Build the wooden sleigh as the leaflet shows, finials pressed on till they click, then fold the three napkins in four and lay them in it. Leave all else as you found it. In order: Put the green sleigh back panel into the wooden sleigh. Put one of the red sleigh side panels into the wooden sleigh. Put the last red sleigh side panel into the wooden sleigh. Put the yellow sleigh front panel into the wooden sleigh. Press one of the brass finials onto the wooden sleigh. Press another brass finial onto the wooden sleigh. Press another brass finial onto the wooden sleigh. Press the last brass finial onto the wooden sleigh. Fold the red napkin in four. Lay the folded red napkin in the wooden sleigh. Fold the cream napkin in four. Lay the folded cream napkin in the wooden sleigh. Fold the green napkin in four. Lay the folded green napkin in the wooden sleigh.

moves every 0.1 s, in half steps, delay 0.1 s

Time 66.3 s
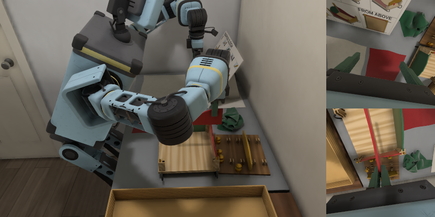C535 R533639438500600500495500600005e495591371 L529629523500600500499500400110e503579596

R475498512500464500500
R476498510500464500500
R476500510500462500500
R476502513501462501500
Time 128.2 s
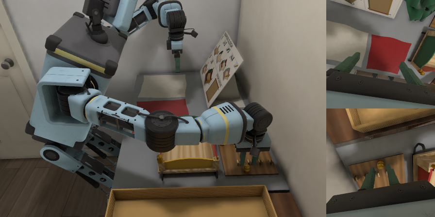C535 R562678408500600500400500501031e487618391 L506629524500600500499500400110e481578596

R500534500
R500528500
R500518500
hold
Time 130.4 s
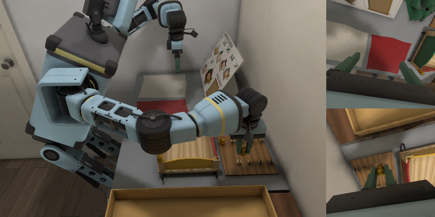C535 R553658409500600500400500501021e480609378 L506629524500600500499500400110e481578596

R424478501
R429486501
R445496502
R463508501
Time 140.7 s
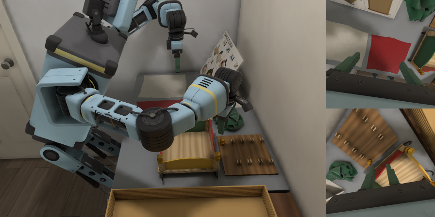C535 R543655434499600500454500411031e485609385 L506629524500600500499500400110e481579596

R510510532501464499500
R510512532500462500500
R510514532500464500500
R510520532500464500500
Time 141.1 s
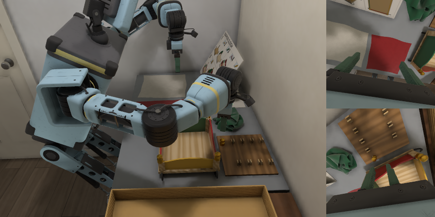C535 R546658441500600500480500402031e488610391 L506629524500600500499500400110e481578596

R506532528500468500500
R504554515500482500500
R502566507500494500500
R500558500500498500500
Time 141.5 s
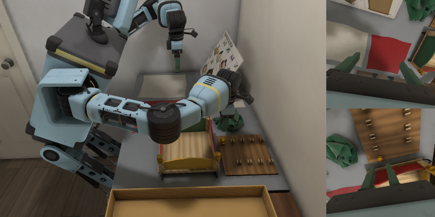C535 R547667446499600500498500400031e490615394 L506629524500600500499500400110e481578596

R500536500
R500516500
hold
hold
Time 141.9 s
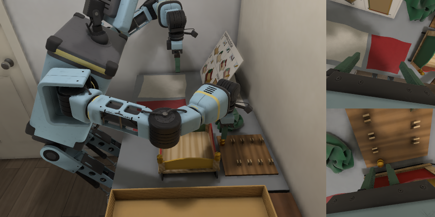C535 R547674446499600500499500400031e490617394 L506629524500600500499500400110e481578596

hold
R500502500
R500506500
R500510500
R500510500
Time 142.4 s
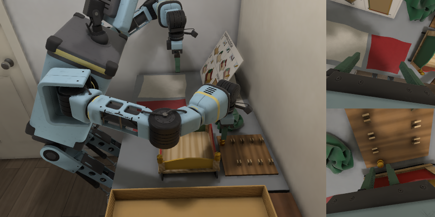C535 R547675446499600500499500400031e490618394 L506629524500600500499500400110e481578596

R500510500
R500510500
R500510500
R501510501
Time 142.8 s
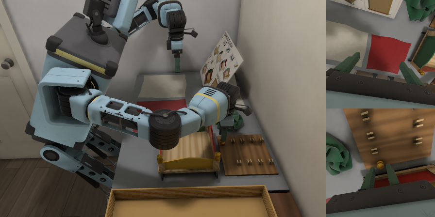C535 R547677446499600500499500400031e489619395 L506629524500600500499500400110e481578596

R501510501
R500510500
R499512499501500499500
R499512499
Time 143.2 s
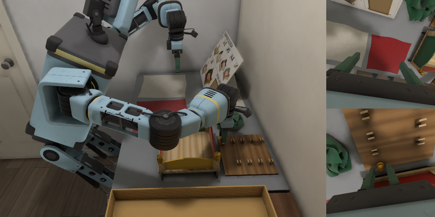C535 R547679446500600500499500400031e489620395 L506629524500600500499500400110e481578596

R500510500
R501510501
R500510500
R500510500
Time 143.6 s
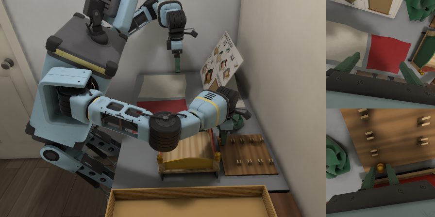C535 R547681446500600500499500400031e489621395 L506629524500600500499500400110e481578596

R500510500
R500510500
R500510500
R500510500
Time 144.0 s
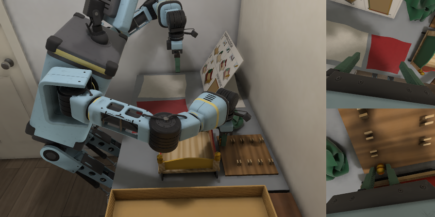C535 R547684446500600500499500400031e489622395 L506629524500600500499500400110e481578596

hold
hold
hold
R500500500499500499469
hold
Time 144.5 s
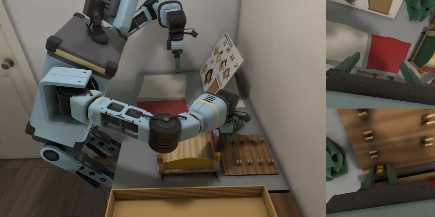C535 R547684446500600500499500400031e489622395 L506629524500600500499500400110e481578596

hold
hold
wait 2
R500486500
R500468500
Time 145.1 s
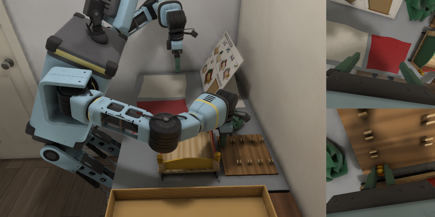C535 R547684446501600500499500400021e489622395 L506629524500600500499500400110e481578596

R500446500
R500432500
R500422500
R497418503
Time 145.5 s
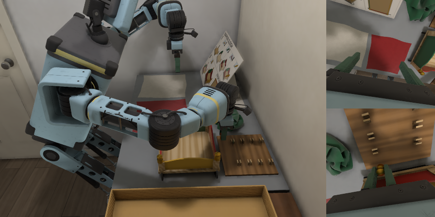C535 R547672446501600500499500400021e489616394 L506629524500600500499500400110e481578596

R497416506
R493418510
R481430526
R468446541
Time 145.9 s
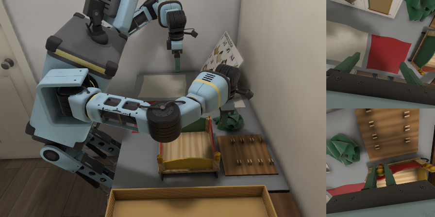C535 R546654448501600500499500400021e490608394 L506629524500600500499500400110e481578596

R458462551e506476514
R457474553
R467488543
R476500530501500501500
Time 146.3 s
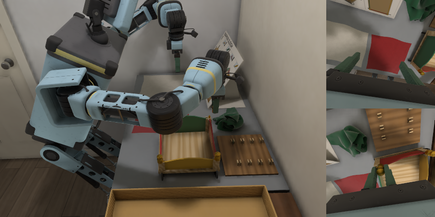C535 R537647458501600499499499400021e491604397 L506629524500600500499500400110e481578596

R489504514
hold
R500500500
hold
